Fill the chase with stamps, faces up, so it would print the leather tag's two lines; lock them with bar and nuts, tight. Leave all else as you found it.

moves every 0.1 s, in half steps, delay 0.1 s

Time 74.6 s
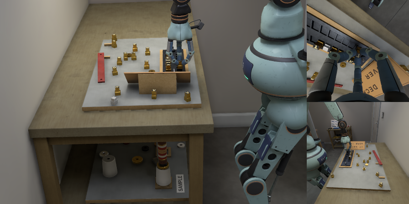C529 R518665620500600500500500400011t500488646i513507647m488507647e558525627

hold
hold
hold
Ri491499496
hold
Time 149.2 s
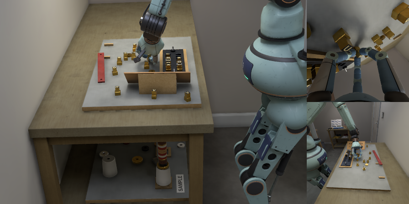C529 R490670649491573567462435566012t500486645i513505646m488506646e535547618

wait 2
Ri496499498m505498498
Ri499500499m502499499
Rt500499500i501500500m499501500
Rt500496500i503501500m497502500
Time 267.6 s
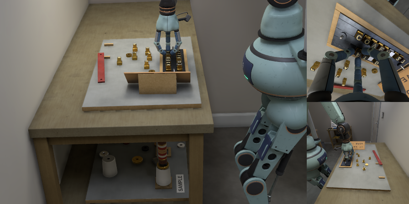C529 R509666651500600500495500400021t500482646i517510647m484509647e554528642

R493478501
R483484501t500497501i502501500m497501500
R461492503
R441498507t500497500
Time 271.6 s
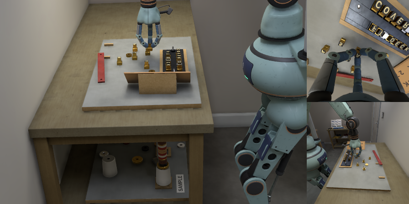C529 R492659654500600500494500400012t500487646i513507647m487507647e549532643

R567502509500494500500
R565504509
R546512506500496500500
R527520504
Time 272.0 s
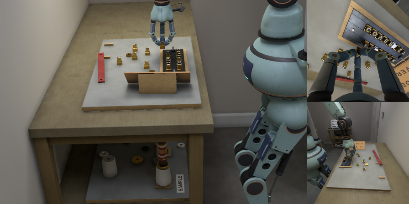C529 R505659655500600500498500400012t500487646i513507647m487507647e556527643

R510526502
R501526502500500497500
R500520500
R500512500500500500500
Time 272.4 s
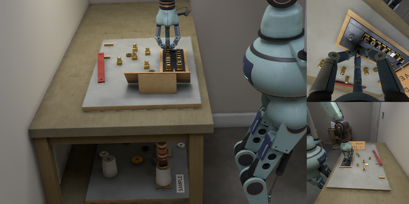C529 R509664656501600500499500400012t500487646i513507647m487507647e554529644

Ri492498496
hold
hold
hold
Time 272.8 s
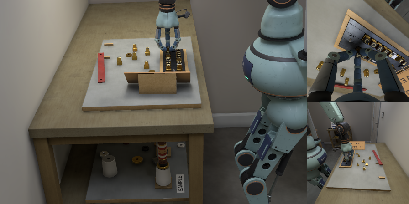C529 R509665656500600500499500400012t500487646i512507647m487506647e553529645

hold
hold
R499502498500498500500
hold
R500502500500498500500
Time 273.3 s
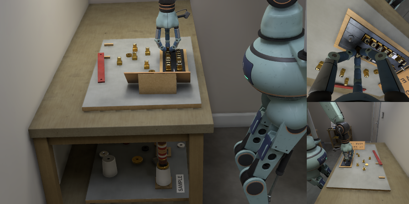C529 R509666656500600500500500400012t500487646i512507647m487506647e553529644

R500502500
hold
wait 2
R501502502
R501506502
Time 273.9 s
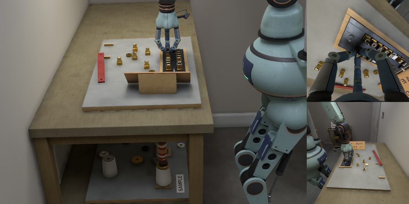C529 R509666656500600500500500400012t500487646i512507647m487506647e553529645

R501508502
R500508500
hold
R500502500
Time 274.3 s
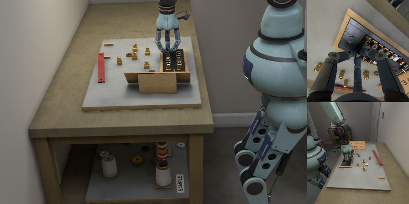C529 R509668656500600500500500400012t500487646i512507647m487506647e552530645

R500502500
Rm508498497
hold
hold
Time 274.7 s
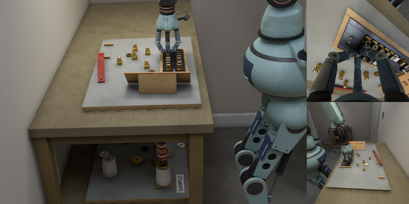C529 R509668656500600500500500400012t500487646i512507647m487507647e552530645

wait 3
Rt500502499i496499498m504499498
Rt500499500i499500500m501500500
Rt500498500i502501500m498501500
Rt500496500i503502500m496502500
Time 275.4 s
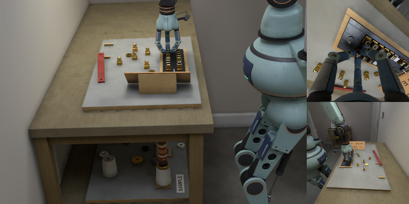C529 R509668656500600500500500400014t500486646i513507647m486507647e552530645

Rm497502500
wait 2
Rt500499500
R500498500
R500496500
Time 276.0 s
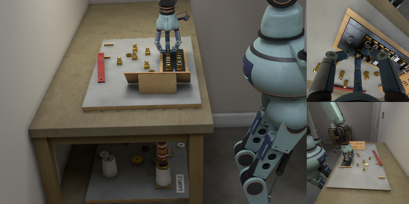C529 R509668656500600500500500400021t500482646i516509647m483509647e552530645

hold
hold
Rm501500500
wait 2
R500492500
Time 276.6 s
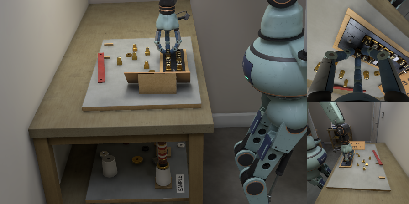C529 R509667656500600500500500400021t500482646i516509647m484509647e552530645

R500484500
R502472499
R502466499
R500470500
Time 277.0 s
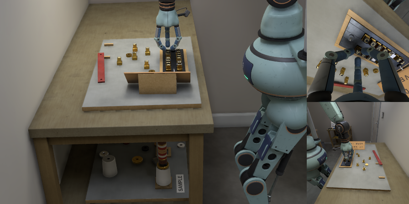C529 R509662656500600500500500400020t500482646i516509647m484509647e556527644

R500482500
R498490501
hold
R500500500
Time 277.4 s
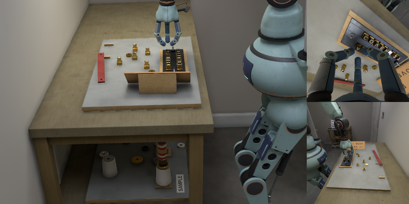C529 R509659656500600500500500400020t500482646i516509647m484509647e558526644

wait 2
Rt500499501i501500500m499501500
Rt500490504i508505503m492505503
Rt500470507i526515506m474515506
Rt500452503i543525503m457525503
Rt500450497i547527497m453527497
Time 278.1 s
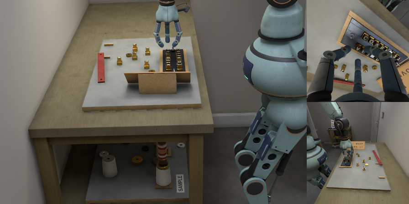C529 R509659656500600500500500400071t500455653i537521653m463521653e558526644

Rt500463494i534520494
Rt500480495
Rm493504497
hold
